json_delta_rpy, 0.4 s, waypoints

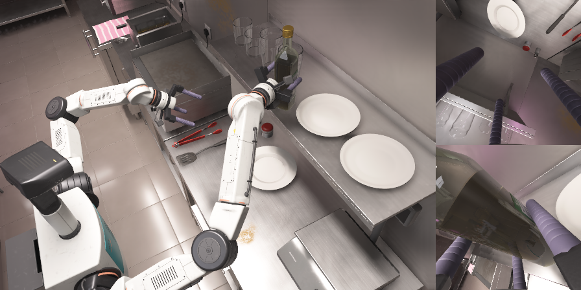R 860 71 666, 85 50 -17, 50 -86 0, 87. L 604 347 415, 75 -17 -64, -28 80 -53, 116. Camera 319 -718 1406, 22 63 -74, 90 -43 -10

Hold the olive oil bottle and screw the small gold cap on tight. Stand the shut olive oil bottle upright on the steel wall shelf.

{"right": {"position": {"x": -1.7, "y": 0.3, "z": -0.1}, "rotation": {"roll": 0.1, "pitch": -0.1, "yaw": 0.1}, "grip": 0.90}, "left": {"position": {"x": -0.6, "y": -0.2, "z": 0.6}}}
